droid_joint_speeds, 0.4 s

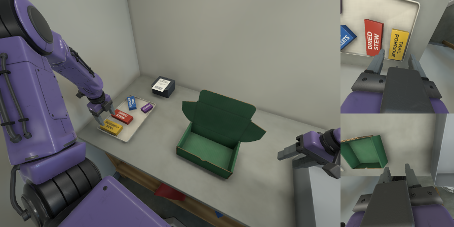R joints 97 51 87 102 -44 -98 74, 502 -161 201, -3 25 -97, 10 -96 -26, 42. L joints 155 32 -43 107 3 -38 -119, 328 570 96, 0 0 -100, -99 -14 0, 67. Torso joints 749. Base. Head 34 49. Camera 114 43 663, 55 37 -75, 56 -83 0

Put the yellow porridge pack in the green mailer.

[0.00, 0.02, 0.00, 0.01, 0.00, 0.00, 0.00, 0.55, -0.32, 0.22, 0.16, -0.10, -0.08, 0.28, -0.07, 0.29, 0.000, 0.000, 0.000, 0.000, 0.00, 0.00]
